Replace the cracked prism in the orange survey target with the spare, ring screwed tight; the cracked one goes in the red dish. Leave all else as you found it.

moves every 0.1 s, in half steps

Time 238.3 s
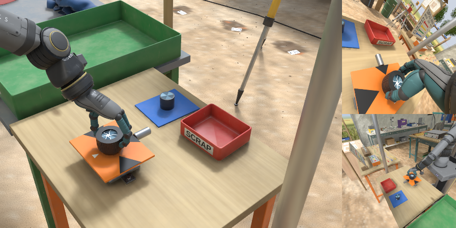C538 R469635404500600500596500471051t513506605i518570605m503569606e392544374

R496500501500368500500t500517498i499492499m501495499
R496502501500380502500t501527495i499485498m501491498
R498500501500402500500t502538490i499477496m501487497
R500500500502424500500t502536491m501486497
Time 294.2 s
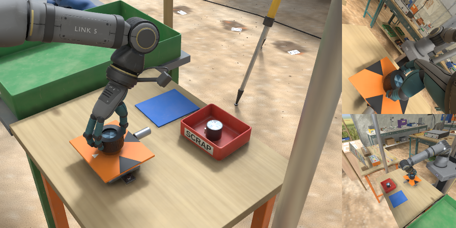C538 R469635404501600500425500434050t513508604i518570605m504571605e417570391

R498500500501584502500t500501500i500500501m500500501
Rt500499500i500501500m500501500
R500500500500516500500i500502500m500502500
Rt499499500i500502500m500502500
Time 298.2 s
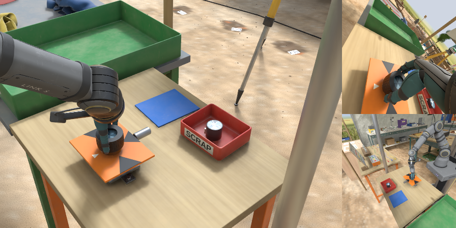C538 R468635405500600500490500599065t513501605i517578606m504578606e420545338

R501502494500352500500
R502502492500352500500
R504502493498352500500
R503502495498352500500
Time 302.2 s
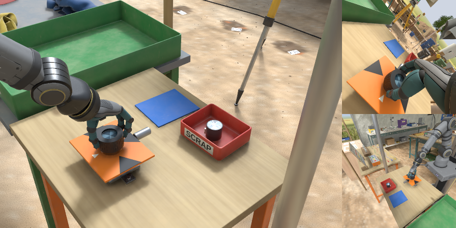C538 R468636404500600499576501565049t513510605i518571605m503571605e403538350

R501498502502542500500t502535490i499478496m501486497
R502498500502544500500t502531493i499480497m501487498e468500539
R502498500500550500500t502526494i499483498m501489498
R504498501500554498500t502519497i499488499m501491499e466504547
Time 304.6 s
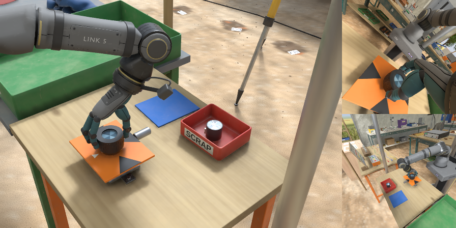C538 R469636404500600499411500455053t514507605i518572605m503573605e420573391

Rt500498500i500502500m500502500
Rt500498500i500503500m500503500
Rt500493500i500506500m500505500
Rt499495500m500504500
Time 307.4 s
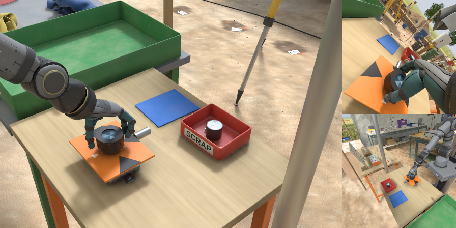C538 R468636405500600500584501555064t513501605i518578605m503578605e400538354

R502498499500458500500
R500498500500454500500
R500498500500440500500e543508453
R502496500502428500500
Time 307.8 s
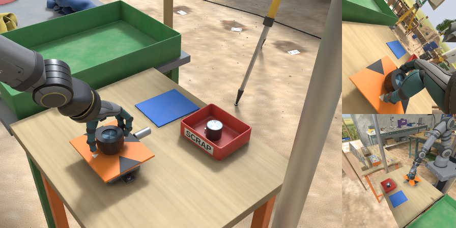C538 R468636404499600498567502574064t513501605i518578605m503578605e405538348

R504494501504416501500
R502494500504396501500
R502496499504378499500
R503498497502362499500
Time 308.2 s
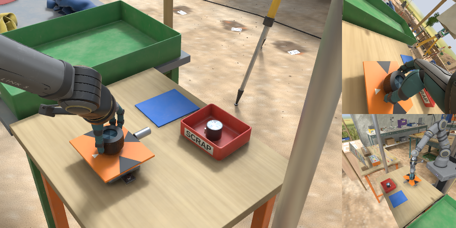C538 R468635405500600500517501598064t513501605i518578605m503578605e415542340

R503500495502354499500
R503500495500352500500
R502502492500352500500
R502502492498352501500
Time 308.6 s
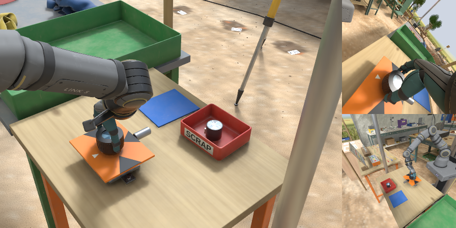C538 R469635405501600501442500581064t513501605i518578605m503578605e431553338

R502502492498352501500
R503502495498352501500
R503500497498352501500
R502500499498352500500
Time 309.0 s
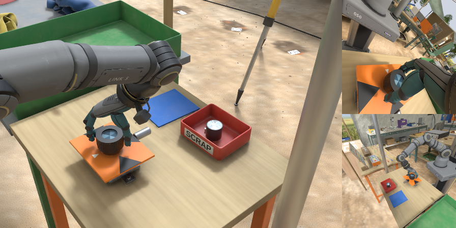C538 R469636404500600500401500515064t513501605i518578605m503578605e441566348

R502498500498352500500
R501498502498352500500
R501496502498356501500t500502500i500498500m500498500
R500496502498392501500t500507500i500493500m500495500
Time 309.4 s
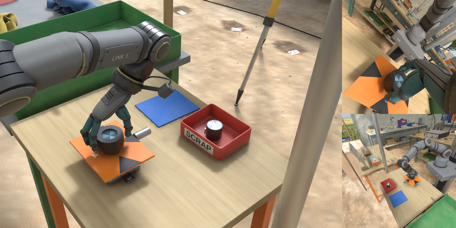C538 R469636404500600500419500441063t513502605i518577605m503577605e442572361

R500496502498434501500t500504500i500490500
R500498500500470500500t500504500i500496500m500495500
Rt500504500i500501500m500495500
Rm500495500
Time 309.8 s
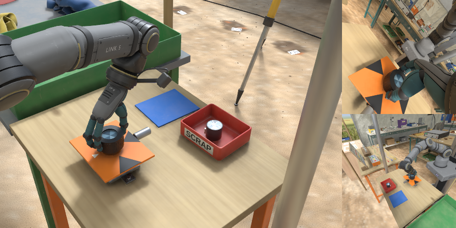C538 R469636404500600500432500426053t513507605i518573605m503572605e440572364

Rt499504500m501500500
Rt500512499i499492500m500496499
Rt501526496i499481498m500490498
R500498498500504500500t503539489i499473495m500485497
R500498498500528500500m501485497
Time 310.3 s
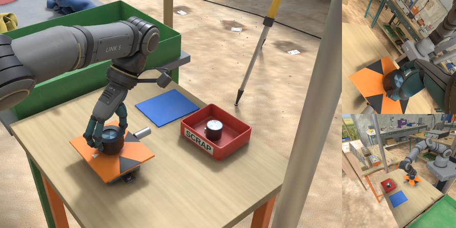C538 R469636404500600500432500427049t513509605i518571605m503571605e440572364

R499498498500560500500i499474495m501484497
R499498498500596500500t503534491i499477496m501485497
R499500498500620500500t502528494i499481497m501488498
R499500498500636500500t501521496i499486498m501491498
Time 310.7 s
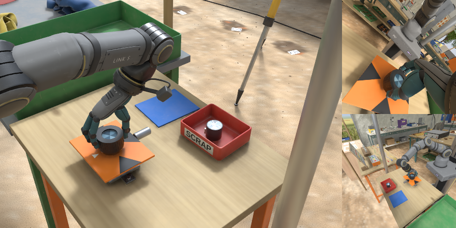C538 R469636404501600500406501467049t513509605i518570605m503571605e442572360

R498500500500642500500t501515498i499490499m501493499
R498498500500646502500t501511499i499493500m501495500
R498498500501648502500t501509500i499495500m500496500
R498498500502648500500
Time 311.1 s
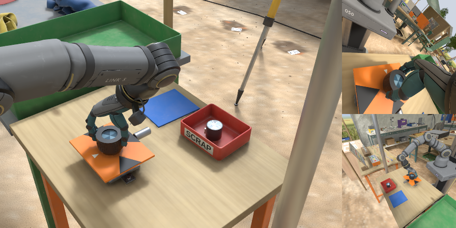C538 R469636404500600500409500542051t513507605i518571606m503570605e440565347

R498498500502648500500t501515498i499492499m500494499
R498498500500646500500t502525496i499486498m501491498
R500500502500646500500t503537490i499478496m501487497
R500498502500646500500t503539489i499477496m501487497
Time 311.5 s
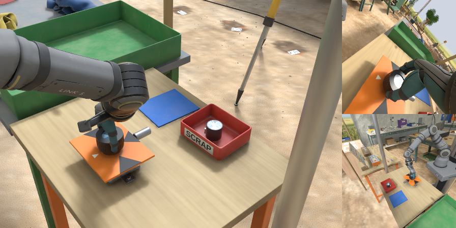C538 R469636404500600500466500594049t513508605i518569605m503569605e429552338

R500498502502646500500t503536491i499479497
R500500502500646500500t503532493i499482497m500489498
R500500500500642500500t503526495i499486498m500491498
R500500500500618500500t503519498i499491499m501494499
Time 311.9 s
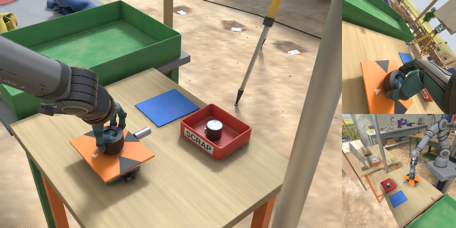C538 R469636404499600499542501591049t512508605i518570605m502570605e414542341

R500498500500586498500t503514499i499494500m501495500
R500498500500560498500t502510500i499495500m501495500
R500498502500546498500t502508500m501495500
R500500502500542500500t501512499i499491499m501493499
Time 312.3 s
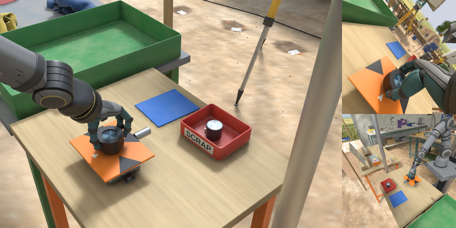C538 R469636404500600500571500570051t513508605i518571606m503571606e405538348

R500500502500540500500t502521496i499486498m501490498
R500500502500538500500t503534491i499477496m500486497
R500500502500540500500t504539488i499474495m500484496
R500498502500540500500t503536490i498476496m501485497e467502543
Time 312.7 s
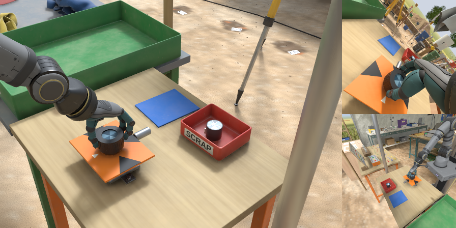C538 R469636404499600501585500553048t513510605i519570605m502571605e400538354

R501498502498542500500t503531493i498479497m501487498
R501498502498544500500t502524495i498483498m501489498e468506544
R501498502497544497500t502517498i499487499m501492499
R502498500497544497500t502512498i499491499m501493499
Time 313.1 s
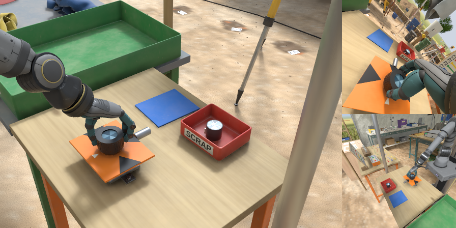C538 R469636405499600501595501532050t513509605i518571605m502571605e395538360

R502498500497552497500t502509499i499493499m501494499e472512547
R504498501498580500500t502507500i499494500m501495500
R504498501498610500500t501510499i499492500m501493499
R504496501499632498500t501517498i499488499m501491499
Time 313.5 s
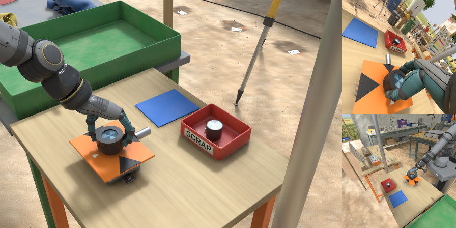C538 R469636404499600501599501489051t514508605i518571605m503570605e391541369

R504496501497642497500t501527495i499483498m501489498
R502498500499644498500t502534492i499479497m501488498
R502498500498644500500t502533492i499481497
R500498500500646500500t503531494i499483498m501489498
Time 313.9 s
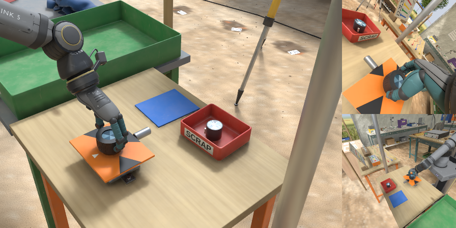C538 R469636404501600500563500422049t513508605i518569605m503570606e390551385

R500498498500646500500t503527495i499485498m501490498
R500498498500646502500t502522496i499488498m501492498
R500498498500640502500t502517498i499491499m501494499
R500498500500622502500t502512499i499494499m501495499
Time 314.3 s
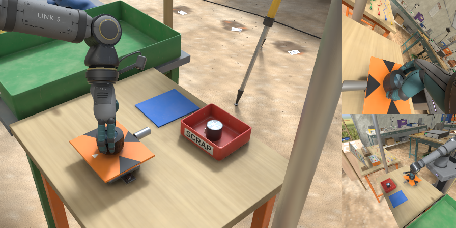C538 R469636404501600500491500400050t513508605i518571605m503571606e401564394

R500498498500604502500t501510499i499494499m501495499
R500498498500592502500t503510499i499494500m501494499
R500498498500588502500t503514499i498491500m500492499
R500498498500586500500t503521497i498486499m500490498
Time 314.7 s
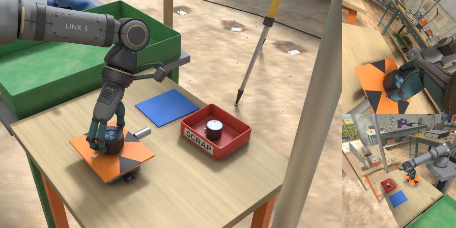C538 R469636404500600500443500418050t512508604i518571605m503571606e412571394

R499498498500584500500t504527495i498482498m500488498
R499498498502584500500t506528494i498481497m500487497
R499498498502578500500m500488498
R498498500502556500500t509526496i498483498m500489498
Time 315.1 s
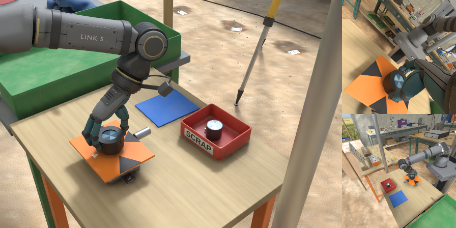C538 R469636404500600500415500448049t506509604i519570605m504571605e419573392

R500498500t512524496i498486498m500490498
Rt514520498i497489499m499492499
R500498500500508500500t514515499i497492499m499494499
Rt512511500i497494500m499495500
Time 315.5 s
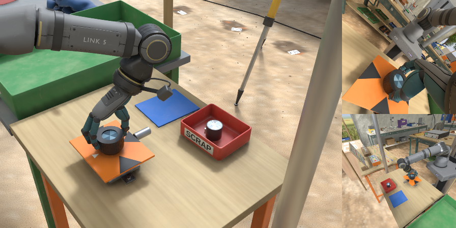C538 R469636404500600500411500455050t507508604i519570605m504571605e420573391

Rt511509500i497495500
Rt510510500
Rt507508500i499495499m500496499
Rt501502500i500498500m500499500
Rt499500500i501500500m500501500
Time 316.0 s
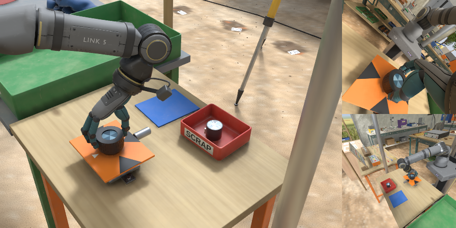C538 R469636404500600500410500456052t508507604i518572605m503571606e420573391

Rt499499500i500501500m500502500
Rt500498500i500502500m500502500
Rt501497500i500503500m500503500
Rt502492500i500507500m500507500
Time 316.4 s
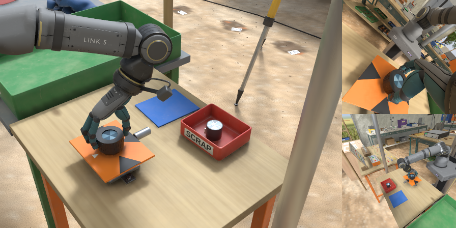C538 R469636404500600500410500457057t507505604i519574605m503574606e420573391

Rt504494500i500506500
Rt504496500i499503500m500504499
hold
R500496498500494500500t502497500i499503500m500503500
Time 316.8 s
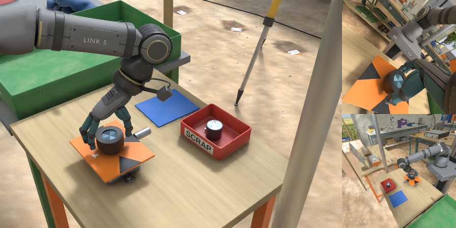C538 R469636404500600500410500457067t511500604i518579605m503579605e420573391

R500484498500476500500i500503500
R500470498500452500500t501498500
R499454498500426500500
R495442497500406500500
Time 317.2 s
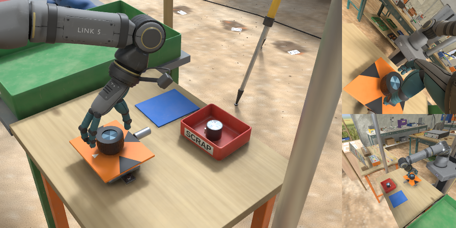C538 R469632404500600500424500435072t512497604i518582605m503582606e418571391

R488434491500394500500
R479428484500388500500
R474426481498386501500
R470426478498386501500
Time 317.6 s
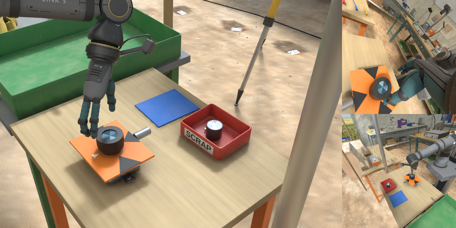C538 R466621402501600501473501404072t512497604i518582605m503582606e405561391

R468428478498386501500
R469430476498388500500
R471434476500392500500
R474440479500402500500
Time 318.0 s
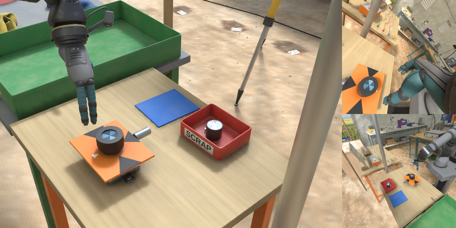C538 R461610399501600501532500405072t512497604i518582605m503582606e391546378

R481456485500424502500
R488470491498448501500
R493484494498472500500
hold
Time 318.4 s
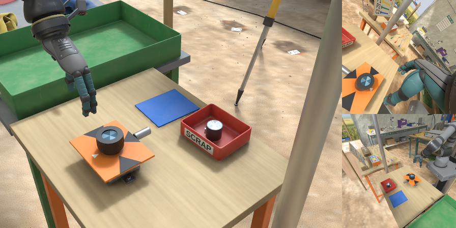C538 R459605397500600500557500418072t512497604i518582605m503582606e388538363

R500498498500496500500
R502498499
hold
hold
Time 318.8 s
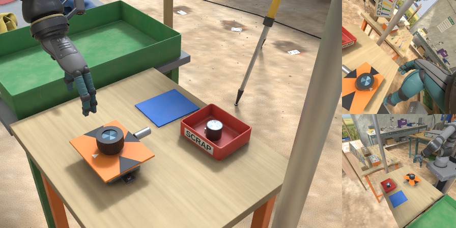C538 R459605397500600500558500419072t512497604i518582605m503582606e388538362

hold
hold
hold
hold
